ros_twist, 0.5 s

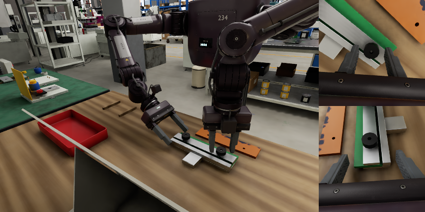R 469 50 876, 1 83 -55, 100 -2 -1, 82. L 470 207 897, -1 -1 -100, -57 82 0, 44. Base. Camera 894 366 1240, -67 -60 -43, -65 76 -5

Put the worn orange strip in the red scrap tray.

right_twist: {linear: {x: -0.070, y: 0.108, z: 0.084}, angular: {x: -0.24, y: 0.00, z: 0.02}}
right_gripper: {position: 0.067}
left_twist: {linear: {x: -0.011, y: 0.037, z: 0.063}, angular: {x: -0.33, y: 0.06, z: 0.49}}
left_gripper: {position: 0.081}
cmd_vel: {linear: {x: 0.000, y: 0.000}, angular: {z: 0.000}}
